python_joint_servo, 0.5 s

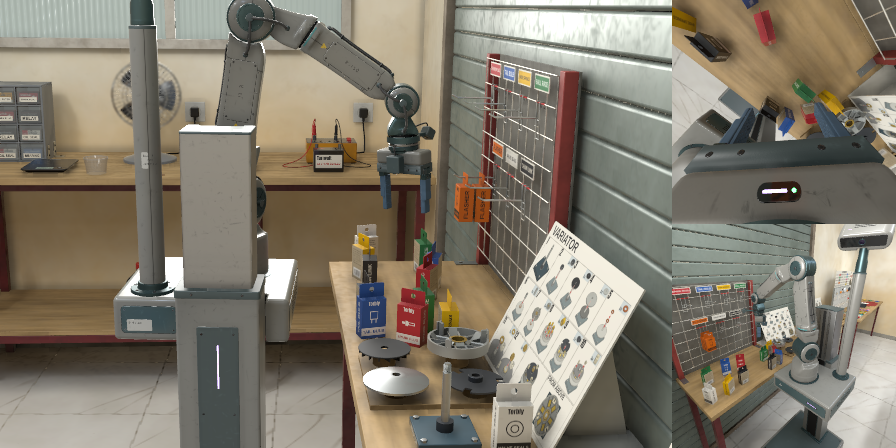R joints 26 1 -63 124 2 52 -53, 75 -368 258, 0 -7 -100, -59 -80 5, 86. Torso joints 537. Base. Camera -1767 -249 674, 97 2 -24, 2 -100 1
arm.servo_j([0.449, 0.025, -1.096, 2.158, 0.029, 0.903, -0.926])
arm.gripper.move(0.086)
torso.move(0.537)
base.move(0.000, 0.000, 0.000)

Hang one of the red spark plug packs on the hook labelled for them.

arm.servo_j([0.987, 0.097, -0.724, 2.157, 0.208, 0.898, -1.252])
